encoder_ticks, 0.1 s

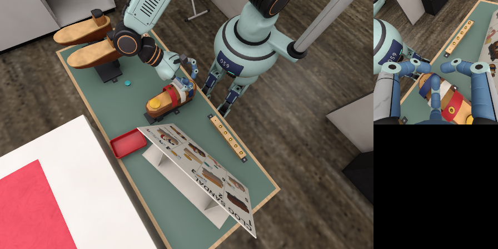R joints 19 37 96 29 87 -21, 395 -11 209, -43 64 -64, 84 1 -55, 20, tips 0 -18 133, 16 9 133, -16 9 132. Torso joints 315. Base. Camera 708 184 746, -31 -17 -94, -65 75 7
2261,2472,3135,2379,3043,1810,20,0,-18,133,16,9,133,-16,9,132,315,0,0,2048

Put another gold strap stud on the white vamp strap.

2128,2440,3189,2282,2894,1743,20,0,-18,133,15,9,133,-16,9,132,315,0,0,2048
